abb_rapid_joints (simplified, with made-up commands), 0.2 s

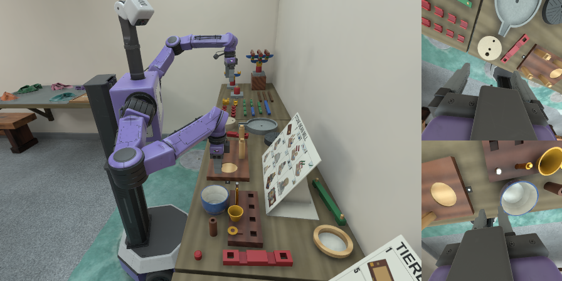R joints 152 100 29 135 -57 -116 94, 362 -338 919, 1 2 -100, -25 -97 -2, 28. L joints 143 41 41 80 -18 -109 57, 557 317 1117, -1 1 -100, 0 -100 -1, 94. Torso joints 725. Base. Camera 247 -1053 1434, 11 87 -47, 99 -15 -4
T_ROB_R: MoveAbsJ [151.7,99.5,28.7,135.5,-57.1,-116.3,94.0], v10, fine, tool0;
T_ROB_R: g_MoveTo 27.9;
T_ROB_L: MoveAbsJ [143.1,41.4,41.4,80.4,-17.6,-109.5,57.4], v10, fine, tool0;
T_ROB_L: g_MoveTo 94.0;
Set_torso [724.8];
Set_base [0.0,0.0,0.0];

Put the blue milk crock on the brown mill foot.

T_ROB_R: MoveAbsJ [146.2,109.2,30.8,136.3,-62.8,-121.4,91.3], v200, fine, tool0;
T_ROB_L: MoveAbsJ [143.1,41.4,41.4,80.4,-17.7,-109.4,57.4], v10, fine, tool0;
Set_base [0.1,0.0,0.0];
